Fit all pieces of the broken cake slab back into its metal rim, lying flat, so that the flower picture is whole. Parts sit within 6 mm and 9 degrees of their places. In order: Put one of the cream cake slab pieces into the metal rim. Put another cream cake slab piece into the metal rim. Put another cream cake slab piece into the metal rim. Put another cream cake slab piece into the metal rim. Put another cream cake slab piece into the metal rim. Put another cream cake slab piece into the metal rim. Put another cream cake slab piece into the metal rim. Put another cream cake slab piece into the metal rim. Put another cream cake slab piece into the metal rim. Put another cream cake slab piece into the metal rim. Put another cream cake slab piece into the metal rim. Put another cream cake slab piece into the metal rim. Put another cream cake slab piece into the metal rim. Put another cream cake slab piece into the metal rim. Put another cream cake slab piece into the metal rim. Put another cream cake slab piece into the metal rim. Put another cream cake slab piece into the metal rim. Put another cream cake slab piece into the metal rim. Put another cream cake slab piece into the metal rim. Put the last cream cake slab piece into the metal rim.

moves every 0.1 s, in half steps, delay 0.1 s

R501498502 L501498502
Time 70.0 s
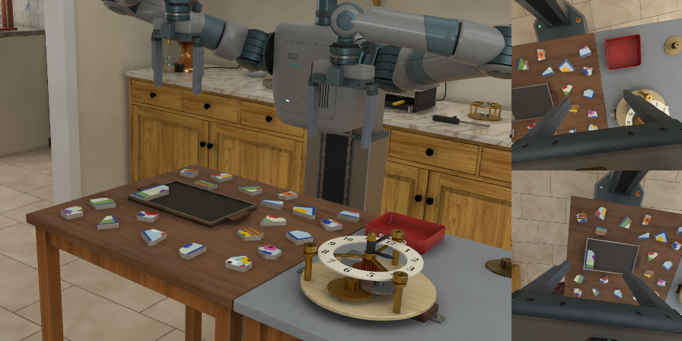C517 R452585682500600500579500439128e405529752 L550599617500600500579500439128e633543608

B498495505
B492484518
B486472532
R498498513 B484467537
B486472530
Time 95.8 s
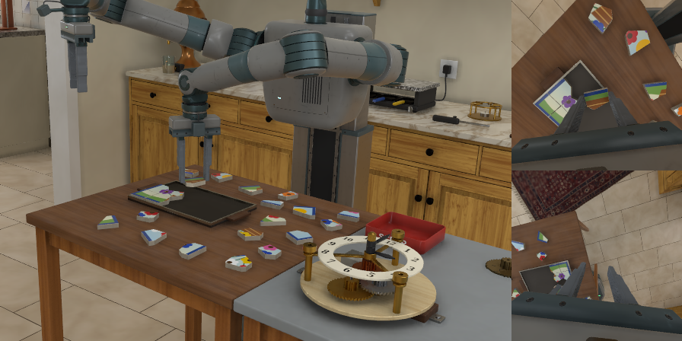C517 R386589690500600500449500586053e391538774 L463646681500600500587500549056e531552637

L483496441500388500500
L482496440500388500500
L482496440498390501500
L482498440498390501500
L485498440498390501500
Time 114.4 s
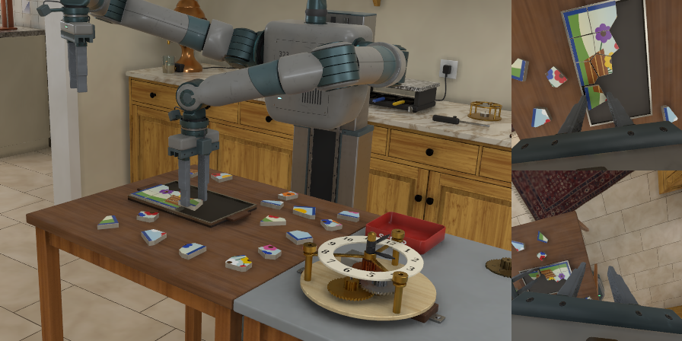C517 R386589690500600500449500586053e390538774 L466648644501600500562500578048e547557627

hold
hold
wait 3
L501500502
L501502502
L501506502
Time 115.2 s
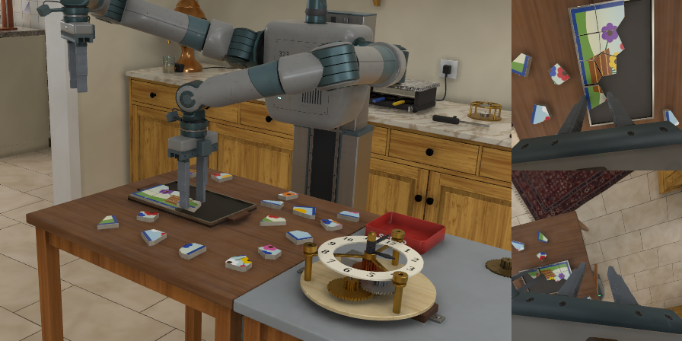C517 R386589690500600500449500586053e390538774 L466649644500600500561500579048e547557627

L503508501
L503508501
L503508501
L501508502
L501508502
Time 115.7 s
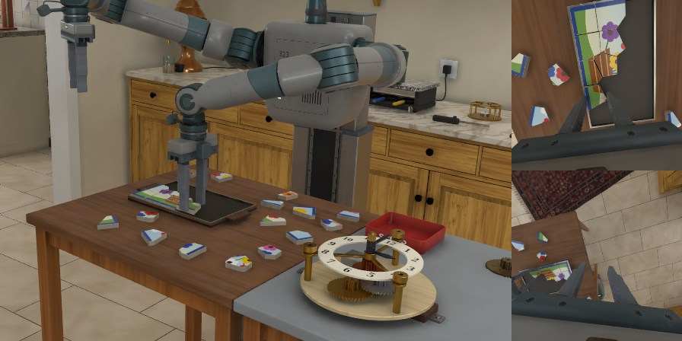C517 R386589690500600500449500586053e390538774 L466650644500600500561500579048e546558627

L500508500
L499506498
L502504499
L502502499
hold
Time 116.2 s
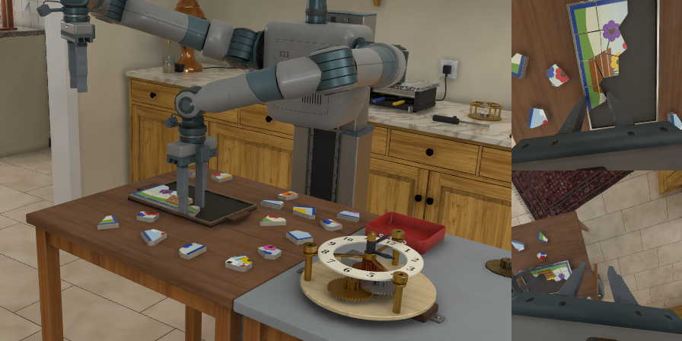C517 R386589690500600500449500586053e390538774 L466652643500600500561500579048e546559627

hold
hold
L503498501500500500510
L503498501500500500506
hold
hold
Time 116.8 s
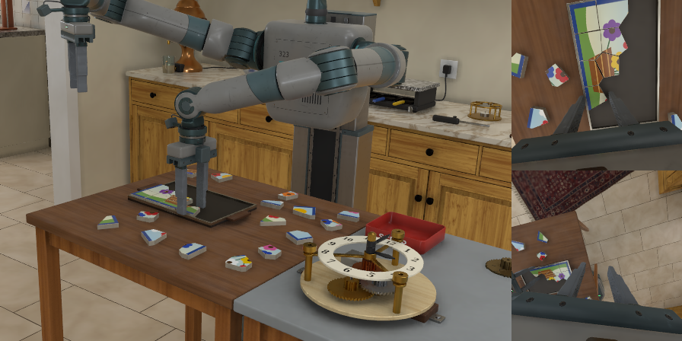C517 R386589690500600500449500586053e390538774 L466652643500600500561500579054e546560627

L503492501
L503482501500498500500
L518468500500492500500
L541456497500480500500
L573456493500466500500
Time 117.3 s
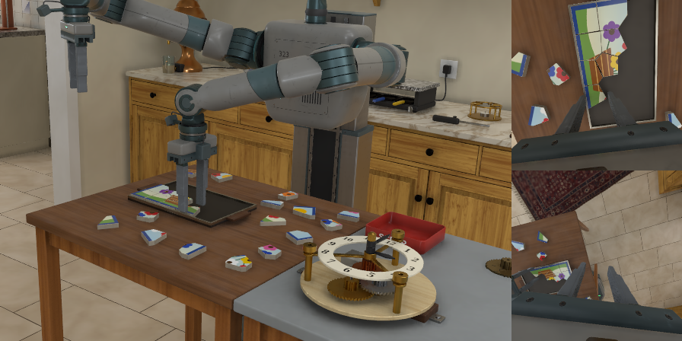C517 R386589690500600500449500586053e390538774 L467649643500600500558500581054e548557626

L605466490500450500500
L629480489500440500500
L642490487500434500500
L649496487502430499500e624480469
L649502487502430499500e627484474
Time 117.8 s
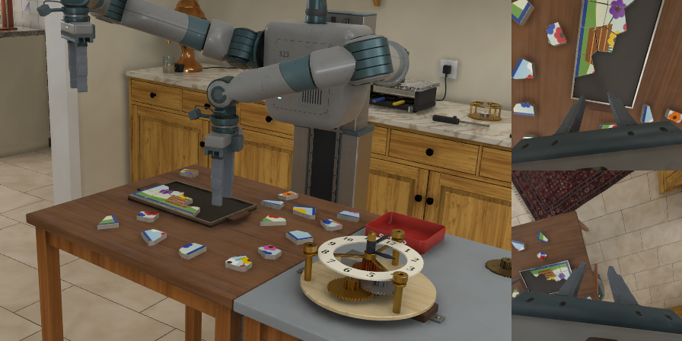C517 R386589690500600500449500586053e390538774 L490645641499600499524501597054e569551619

L645508487502432499503e623490481
L632512489502436499500
L608514491500448500500
L574514495501464497500
L542510498
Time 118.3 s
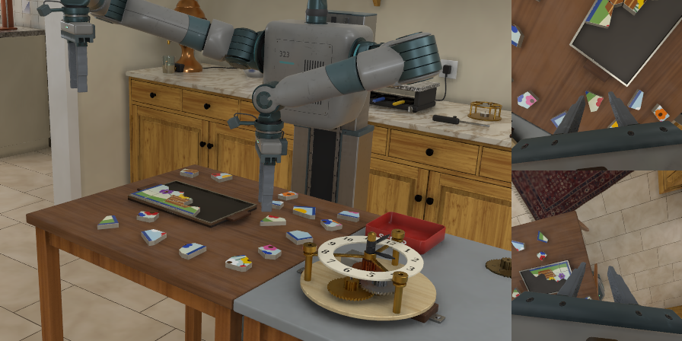C517 R386589690500600500449500586053e390538774 L514647639499600500484500599057e591550616

hold
L509502500500498500500
hold
L503500501
hold
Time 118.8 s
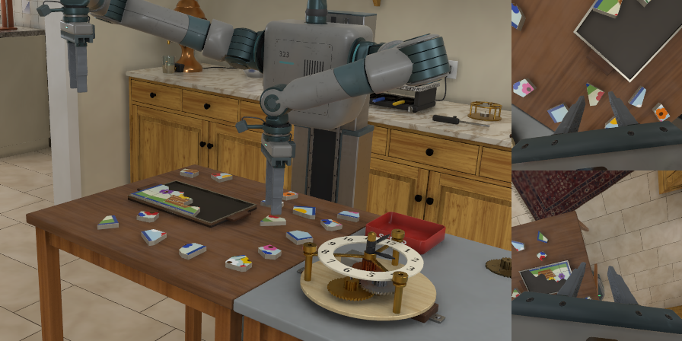C517 R386589690500600500449500586053e390538774 L516648638500600500481500598057e593550616

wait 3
L503498501
L503500501
L502506499
L502514499
L500522500
L500526500
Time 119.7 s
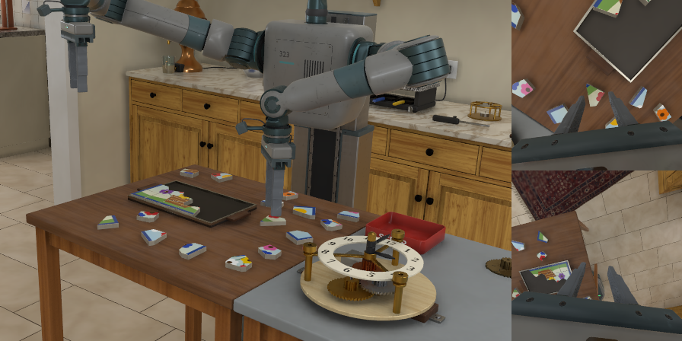C517 R386589690500600500449500586053e390538774 L516650638500600500481500598057e592552616

L500528500
L503522501
L503516501
hold
hold
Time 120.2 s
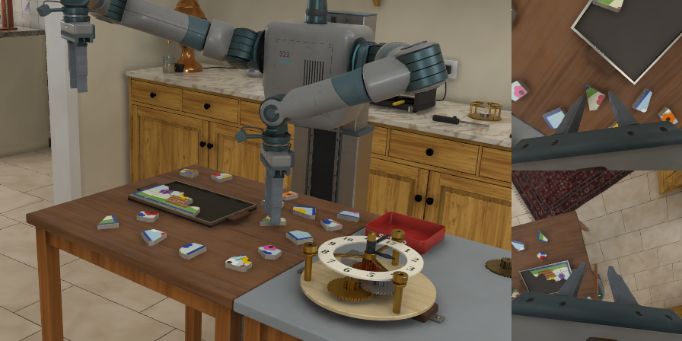C517 R386589690500600500449500586053e390538774 L516654638500600500481500598057e591555616

hold
L503500501500500500482
hold
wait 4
L501488502
L501476502
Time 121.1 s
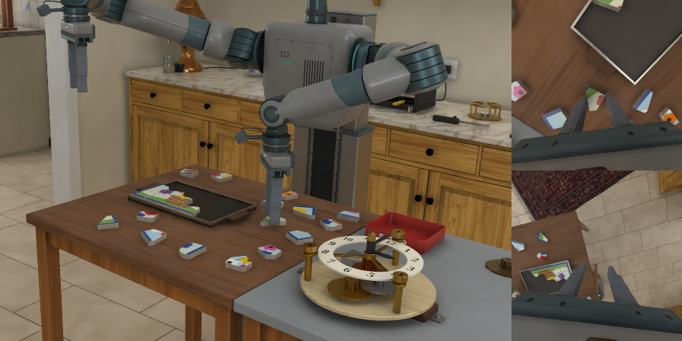C517 R386589690500600500449500586053e390538774 L516654638500600500481500598044e591555616

L496460502e496472505
L488450502500498500500
L462456504500494500500
L429468508500490500500
L397484511500486500500
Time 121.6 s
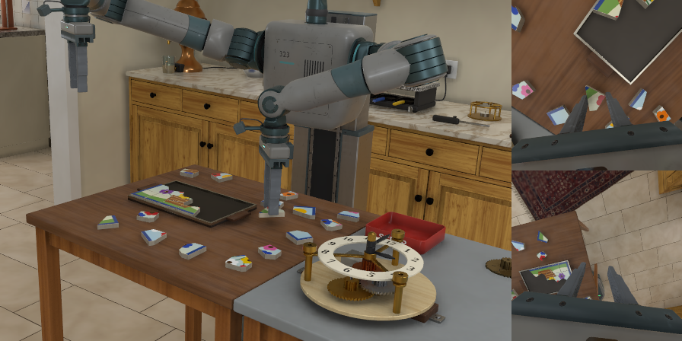C517 R386589690500600500449500586053e390538774 L513647639500600500479500598044e588550617

L376492513500484500500
L365498514498480501500
L363502515498480501500e366514529
L371506516499482503500e377514533
L385510513499484503500e389520533
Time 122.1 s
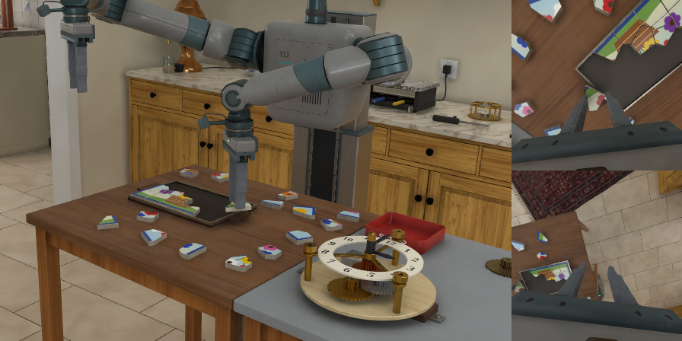C517 R386589690500600500449500586053e390538774 L488646641501600500468500595044e563551621

L417510510
L448508505499492503500
hold
L492500502
hold
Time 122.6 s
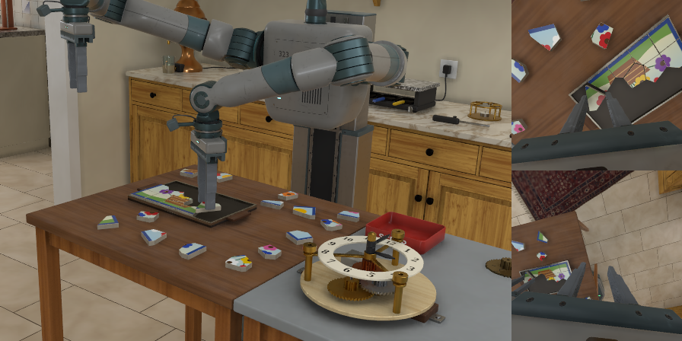C517 R386589690500600500449500586053e390538774 L474648642500600500462500592044e554553624

hold
hold
hold
hold
L503500501
L503504501500502500500
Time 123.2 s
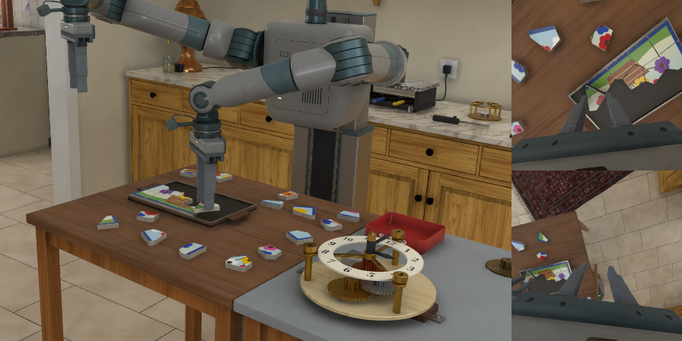C517 R386589690500600500449500586053e390538774 L474648642500600500462500592044e553554624

L503506501
L503508501
L503508501
L502508499
L500508500
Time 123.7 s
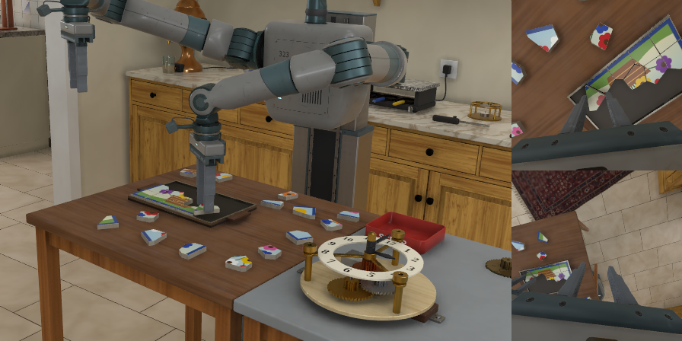C517 R386589690500600500449500586053e390538774 L474650642500600500463500593044e553555624

L500508500
hold
hold
hold
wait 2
L503498501500500500510
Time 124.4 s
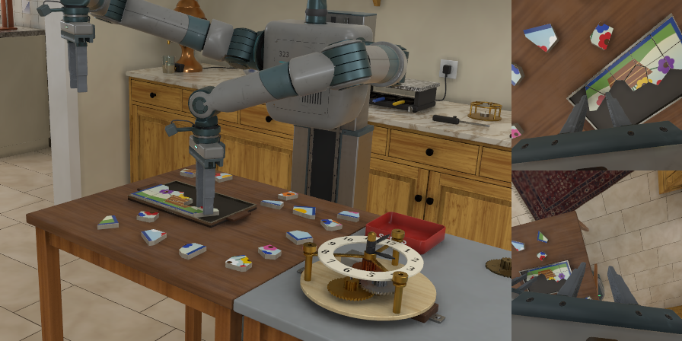C517 R386589690500600500449500586053e390538774 L474651642500600500463500593044e553556624

L503498501500500500504
L503492501
L501484502
L499472519500494500500
L493462547500486500500
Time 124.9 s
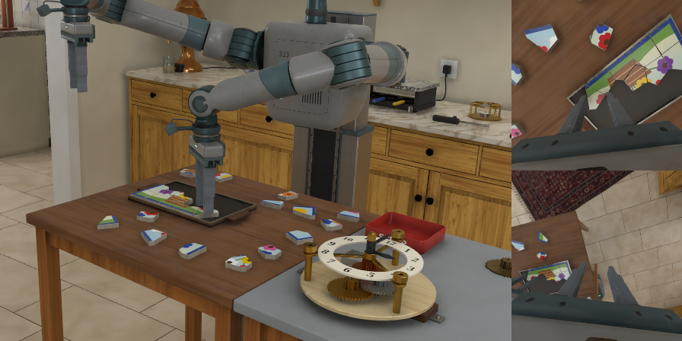C517 R386589690500600500449500586053e390538774 L474650642500600500462500593048e553555624

L485462587500474500500
L477470625500464500500
L473480652500456500503
L471490669500450500500e408476557
L471496673500448500503
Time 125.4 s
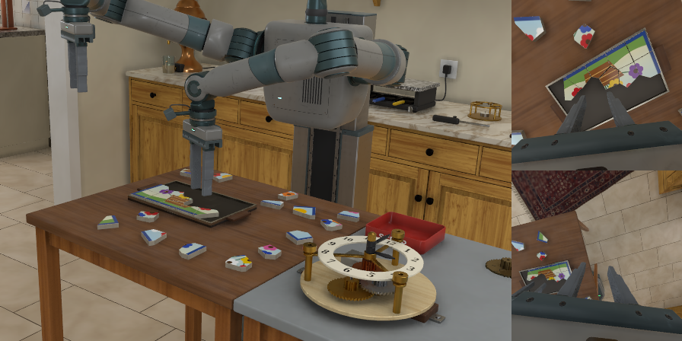C517 R386589690500600500449500586053e390538774 L469645665500600500442500581051e542549630

L470498676500448500500
L470498676500448500500
L469498679500448500500
L469500677500446500505
L469504677501446502500
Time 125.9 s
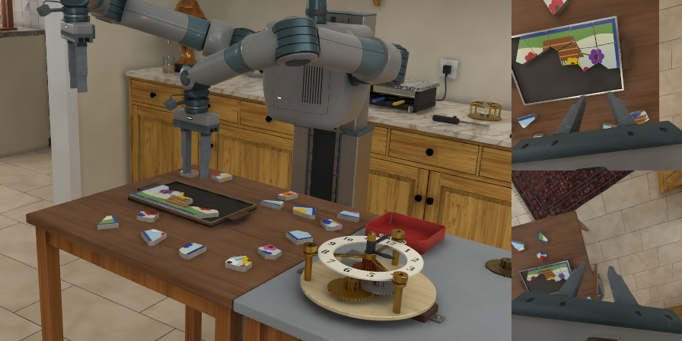C517 R386589690500600500449500586053e390538774 L462645699500600499418501557059e521546647

L471508669501448502500
L474514658503454501500
L479516628503462501503
L487514588503474501500
L494510548
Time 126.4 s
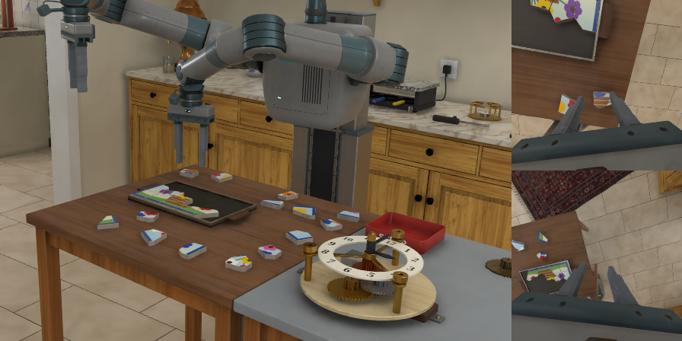C517 R386589690500600500449500586053e391537774 L457647727500600500405501530062e506547666

Le489504517
hold
hold
hold
hold
hold
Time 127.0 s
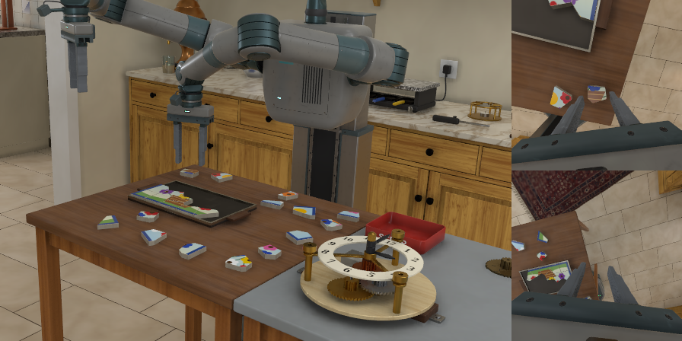C517 R386589690500600500449500586053e391538774 L456648729500600500404500528062e504547668

hold
L502504499
L503510501
L503518501
L503524501e495534496
L502526499e497544490
L502526499e495552491
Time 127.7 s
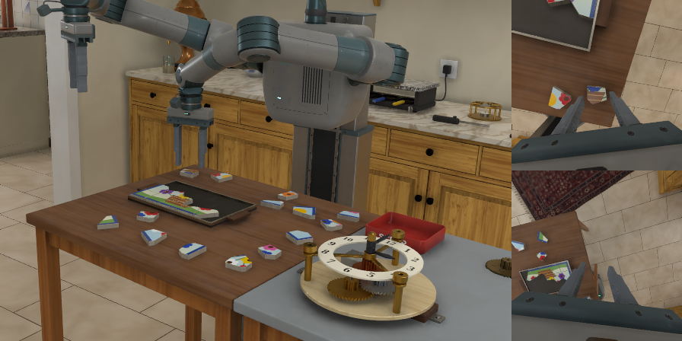C517 R386589690500600500449500586053e391538774 L456651729500600500404500528062e504550667

L502520499
hold
hold
L503500501
hold
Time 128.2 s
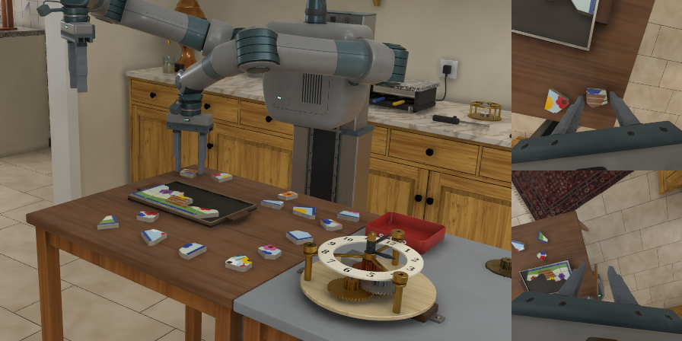C517 R386589690500600500449500586053e391537774 L456654729500600500404500528062e504555666

L503500501498500501483
hold
L503498501
L503498501500500500500
hold
L503498501500500500495
hold
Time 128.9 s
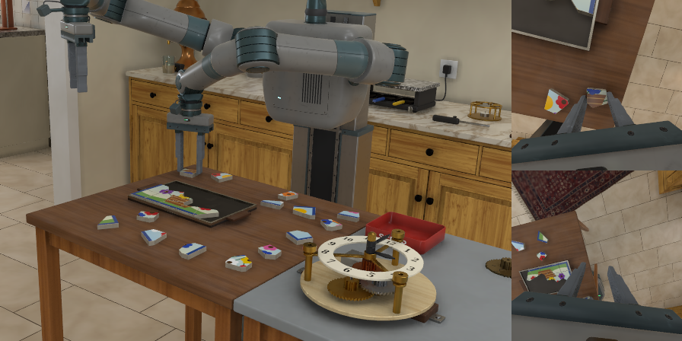C517 R386589690500600500449500586053e391537774 L456654729500600500404500528049e503555667

hold
L503488501
L503476501
L504460498500504500500
L503452494500510500500
L506456477500530500500
L508470460500552500500
